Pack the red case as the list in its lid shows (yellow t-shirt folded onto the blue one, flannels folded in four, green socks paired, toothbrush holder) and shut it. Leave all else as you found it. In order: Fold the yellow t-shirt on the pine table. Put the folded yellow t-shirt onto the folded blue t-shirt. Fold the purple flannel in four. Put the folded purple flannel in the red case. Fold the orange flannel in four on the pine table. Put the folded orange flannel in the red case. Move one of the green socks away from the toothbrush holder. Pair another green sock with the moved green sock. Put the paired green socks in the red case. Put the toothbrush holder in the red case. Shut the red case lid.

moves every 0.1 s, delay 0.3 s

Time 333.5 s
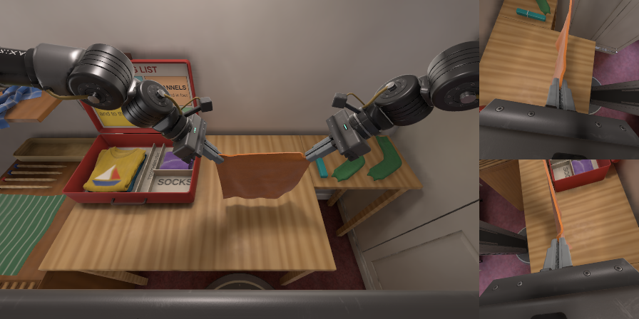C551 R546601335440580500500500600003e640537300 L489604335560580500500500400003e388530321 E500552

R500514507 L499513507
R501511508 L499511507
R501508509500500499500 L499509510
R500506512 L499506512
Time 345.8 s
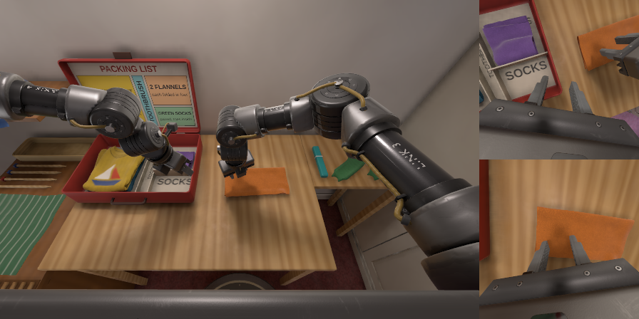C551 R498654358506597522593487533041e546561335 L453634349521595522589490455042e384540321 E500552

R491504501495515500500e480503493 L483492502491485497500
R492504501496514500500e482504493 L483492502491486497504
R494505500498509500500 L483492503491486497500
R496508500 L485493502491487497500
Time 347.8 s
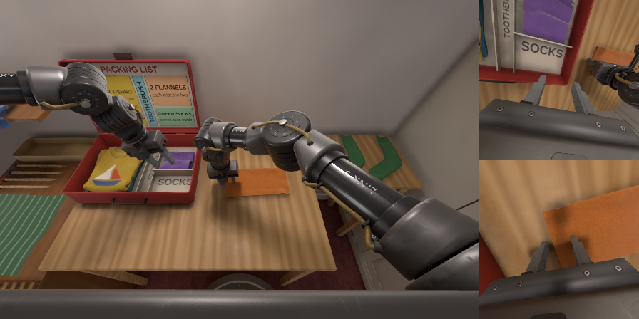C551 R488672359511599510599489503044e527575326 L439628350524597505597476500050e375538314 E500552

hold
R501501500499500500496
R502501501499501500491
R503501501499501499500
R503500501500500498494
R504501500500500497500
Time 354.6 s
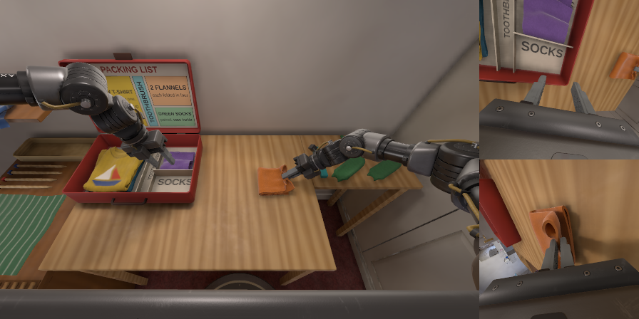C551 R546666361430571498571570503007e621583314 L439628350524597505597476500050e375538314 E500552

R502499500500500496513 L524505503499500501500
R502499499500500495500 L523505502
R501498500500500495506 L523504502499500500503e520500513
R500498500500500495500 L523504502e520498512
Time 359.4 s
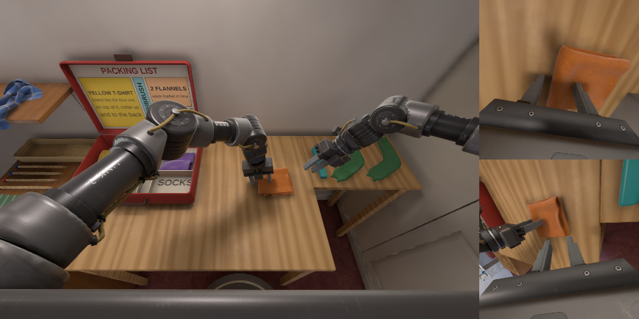C551 R564644357450586499586550502029e633563310 L523672360521598500598479500056e463573331 E500552

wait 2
L502502500500500499495
L504502500500500497489
L505502500500500496500
L505502500500500496489
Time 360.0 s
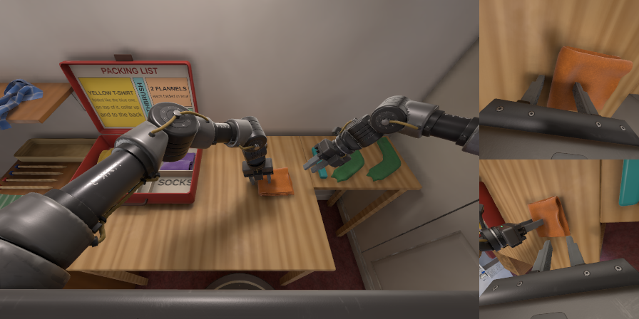C551 R564644357450586499586550502029e633563310 L523672360521598500598479500056e463573331 E500552

L504502500500500496500
L503501500500500495493
L505501500
L504501500500500499494
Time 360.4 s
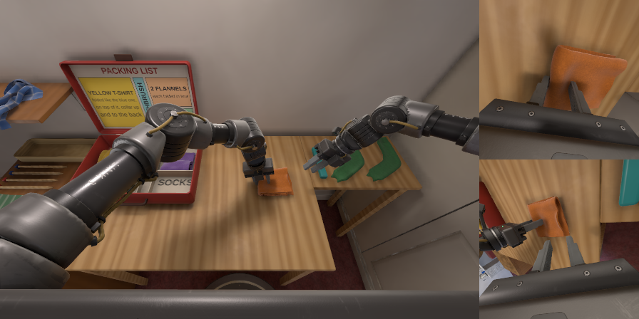C551 R564644357450586499586550502029e633563310 L525672360526597500597474500039e461574332 E500552

L505500499500500502500
L503500499500500504493
L504500500500500507500
L503500500500500509490
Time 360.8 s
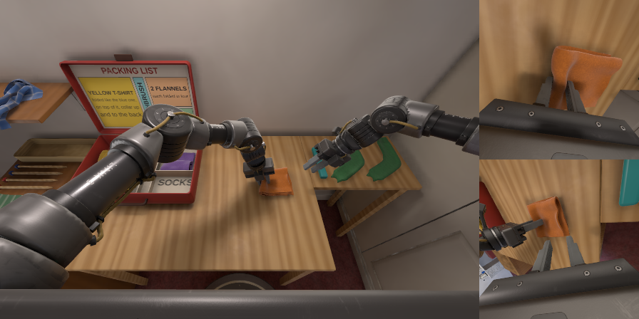C551 R564644357450586499586550502029e633563310 L527672360528596500596472500026e461575331 E500552

L504500500500500510490
L503501500500500510493
L503500500500500506493
L501501500500500502494
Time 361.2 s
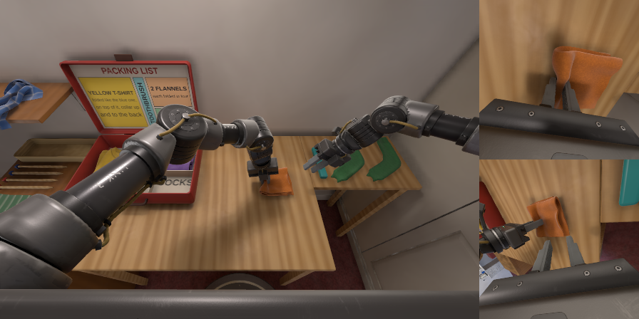C551 R564644357450586499586550502029e633563310 L528672360517598500598483500013e471573328 E500552

L500502500500500501494
L500501500500500501495
L500501500
hold
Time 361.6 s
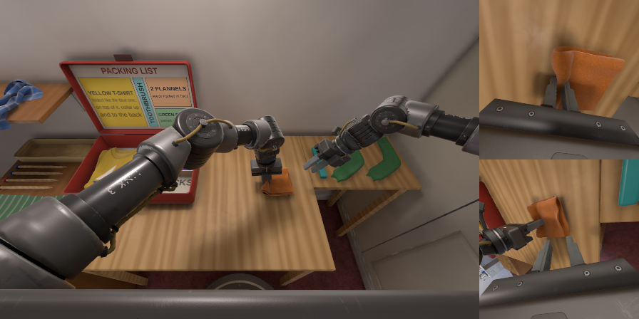C551 R564644357450586499586550502029e633563310 L529671360512599500599488500011e477573325 E500552

hold
hold
hold
hold
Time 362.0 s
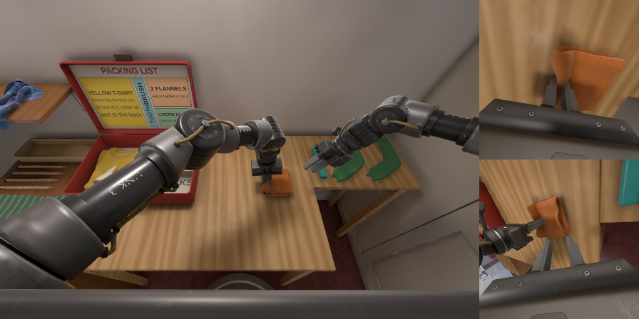C551 R564644357450586499586550502029e632563310 L529671360512599500599488500011e478573325 E500552

L499497500500499499500
L499492500
L499487500500498498500
L499484500
L498483500500498499500
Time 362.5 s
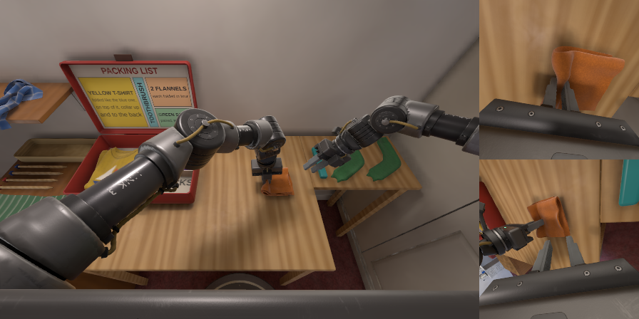C551 R564644357450586499586551502029e632563310 L528670360512599500599488501011e475572326 E500552

L498482500500498499500
L498481500500498499500
L498479500500498498500
L496477499500495498500
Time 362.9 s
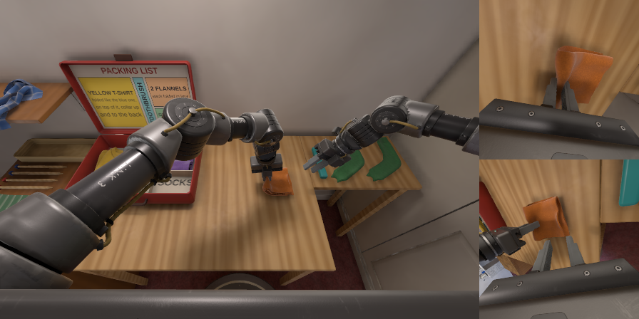C551 R564644357450586499586550502029e633563310 L528664359514599500599486503011e471567329 E500552

L493475500500492498500e482482509
L491472500500490498500e479479508
L488470500500489498500
L486469499500489499500
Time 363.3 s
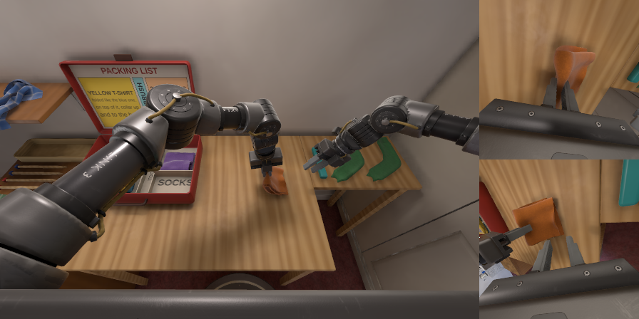C551 R564644357449586499586551502029e632563309 L527655359517599502598483509011e464561333 E500552

L483469499500490499500
L482471500500490498500
L480474501500489498500
L478477501501487498500
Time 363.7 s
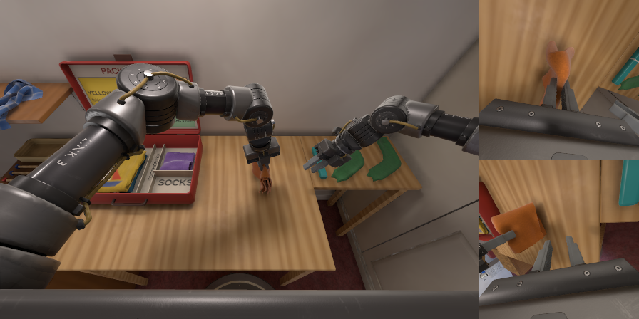C551 R564644357450586499586551502029e633563310 L522643359519598505595481523011e454553336 E500552

L474479502502484498500
L469480503502482498500
L464481505502482498500
L460481507502482499500
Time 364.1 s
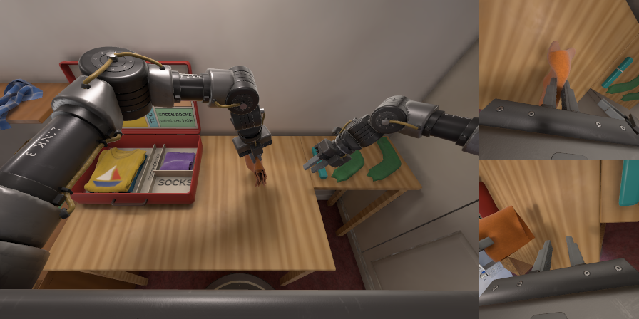C551 R564644357449586499586551502029e632563309 L513632360520597510589477539011e441547337 E500552

L456482509502482499500
L454484510503482498500e461489494
L454485510503482498500e460489492
L454486511503482498500e463492491
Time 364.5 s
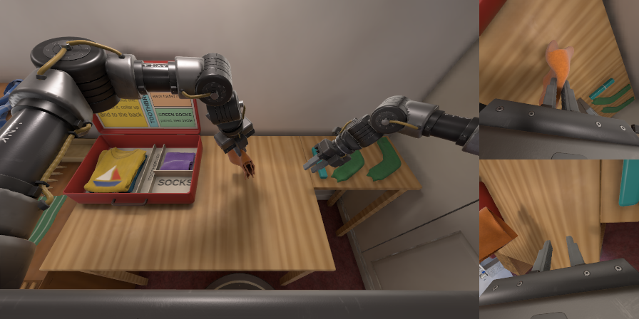C551 R564644357450586499586551502029e633563309 L498624362519596519575473560011e425544336 E500552

L455490512502482498500e465488489
L457493512502482498500e472485489
L460495512502482498500e473490489
L462497512504484498500e474499490
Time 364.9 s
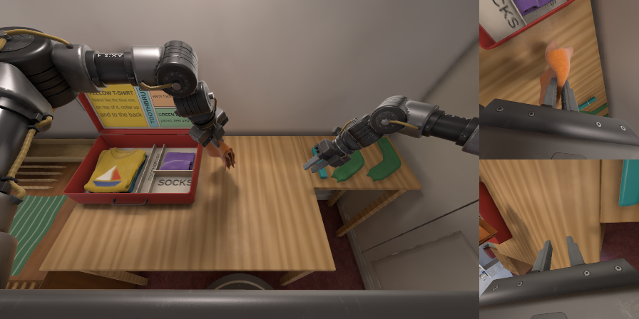C551 R564644357450586499586550502029e633563310 L479618366516595528556468576010e409539332 E500552

L461500513506487498500e472505489
L460502515507488498500e469507487
L459503515506488498500e470507486
L460502516506488498500e473506486
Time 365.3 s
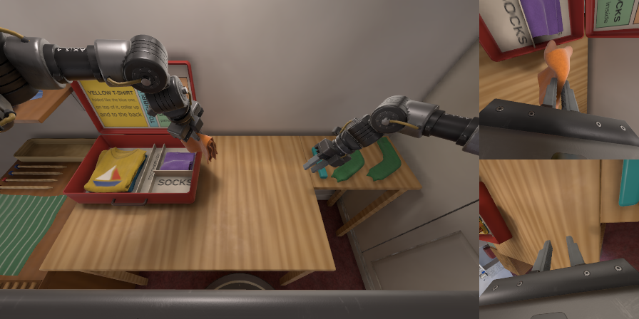C551 R564644357449586499586551502029e632563310 L462616372511593535536463586010e397537328 E500552

L463502517507488498500
L467503517507488498500
L472504517507489498500e484513491
L479505516507488498500e490515495
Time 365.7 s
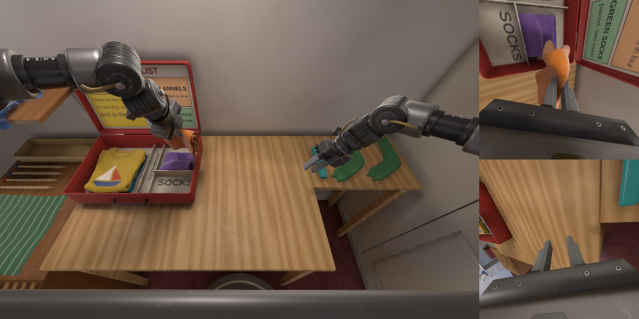C551 R564644357450586499586550502029e633563309 L445617378507589545520455587010e386540322 E500552

L487505514507489498500e496510498
L494506513507493498500
L499509513506497499500
L501511512506499500500
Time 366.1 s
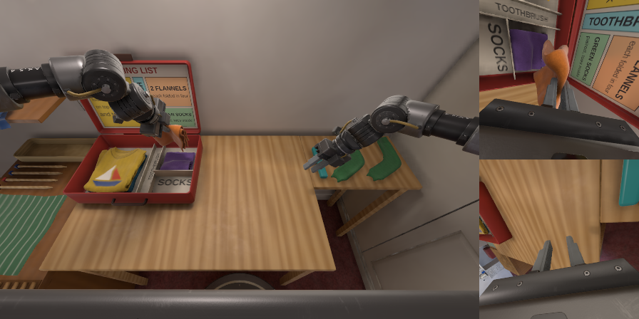C551 R564645357450586499586550502029e633563310 L435619385502584554504446584010e382546320 E500552

L500514511506500500500
L499517510506500500500
L499519510506500500500
L501521509506500500500
